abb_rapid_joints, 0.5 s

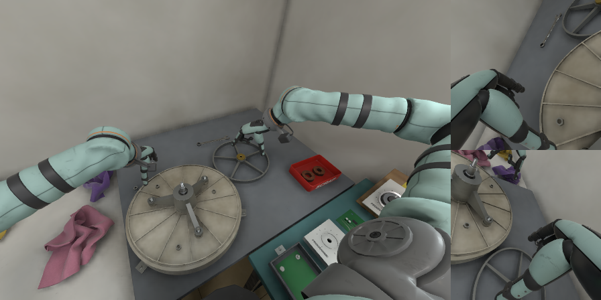R joints 37 99 -33 120 112 -54 13, 430 -323 191, 0 0 -100, 81 59 0, 60, tips 13 -10 103, 13 89 104, 5 36 63. L joints 76 30 -62 92 74 -84 71, 532 -35 137, 0 0 -100, -86 50 0, 59, tips 13 10 103, 13 -86 105, 5 -37 62. Torso joints 278. Base. Head -30 38. Camera 115 -44 562, 62 -39 -68, -49 -87 4
T_ROB_R: MoveAbsJ [37.0,99.0,-32.8,120.3,112.2,-53.5,13.2], vmax, fine, tool0;
T_ROB_R: g_MoveTo 60.0;
T_ROB_R: Set_thumb [12.5,-9.8,103.4];
T_ROB_R: Set_index [12.6,89.3,103.7];
T_ROB_R: Set_middle [5.0,36.3,62.7];
T_ROB_L: MoveAbsJ [76.0,29.5,-61.7,92.2,73.6,-83.9,71.0], vmax, fine, tool0;
T_ROB_L: g_MoveTo 58.8;
T_ROB_L: Set_thumb [12.5,9.8,103.2];
T_ROB_L: Set_index [12.9,-86.5,104.7];
T_ROB_L: Set_middle [5.2,-36.6,62.2];
Set_torso [277.7];
Set_base [0.0,0.0,0.0];
Set_head [-29.6,38.2];

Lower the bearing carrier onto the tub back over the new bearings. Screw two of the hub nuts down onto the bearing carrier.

T_ROB_R: MoveAbsJ [40.5,79.4,-37.1,115.0,118.2,-65.7,-11.5], vmax, fine, tool0;
T_ROB_R: g_MoveTo 27.9;
T_ROB_R: Set_thumb [12.8,13.3,90.9];
T_ROB_R: Set_index [12.7,67.4,91.3];
T_ROB_R: Set_middle [4.9,36.0,62.7];
T_ROB_L: MoveAbsJ [71.3,27.7,-63.7,89.5,66.8,-78.5,68.6], vmax, fine, tool0;
T_ROB_L: g_MoveTo 25.7;
T_ROB_L: Set_thumb [13.3,-14.5,90.6];
T_ROB_L: Set_index [13.0,-65.2,91.3];
T_ROB_L: Set_middle [4.8,-37.0,62.0];
Set_base [0.0,0.1,0.0];
Set_head [-29.7,38.1];
